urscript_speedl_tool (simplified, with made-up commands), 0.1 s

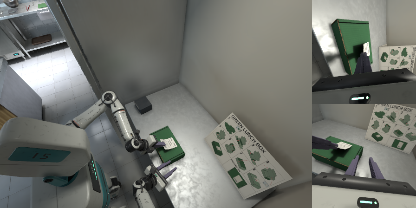R 53 937 263, 65 53 55, 65 -1 -76, 40. L 6 938 401, 64 71 31, 63 -71 31, 0. Base. Camera 1066, -3 78 62, 100 4 0

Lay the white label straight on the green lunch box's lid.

right: speedl(in_tool([0.000, 0.000, 0.000, 0.00, 0.00, 0.00]), a=5)
right: rq_move(175)
left: speedl(in_tool([-0.001, -0.009, 0.008, 0.00, 0.00, 0.00]), a=5)
left: rq_move(255)
set_base([0.000, 0.000, 0.00])
